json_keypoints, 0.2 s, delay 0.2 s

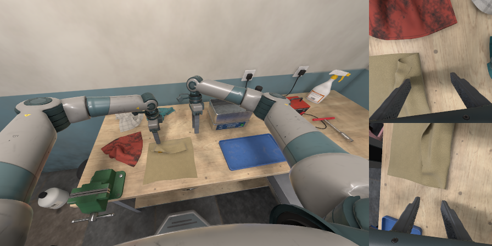R 581 -140 1011, -34 0 -94, 94 0 -34, 50. L 608 88 954, -1 -1 -100, 100 1 -1, 95. Base. Head -8 48. Camera 136 -11 1578, 66 -9 -75, -14 -99 0
{"right": {"points": [621.9, -139.7, 1123.7, 548.4, -140.3, 1022.6, 614.4, -140.0, 998.9]}, "left": {"points": [608.9, 88.8, 1073.9, 664.8, 88.0, 953.3, 550.2, 87.2, 954.6]}, "base": [0.0, 0.0, 0.000], "head": [-0.140, 0.839]}

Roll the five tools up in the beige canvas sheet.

{"right": {"points": [622.0, -139.7, 1123.7, 548.5, -140.2, 1022.5, 614.5, -140.0, 998.9]}, "left": {"points": [609.1, 88.8, 1065.0, 665.1, 88.0, 944.3, 550.5, 87.2, 945.6]}, "base": [-0.1, 0.0, 0.000]}
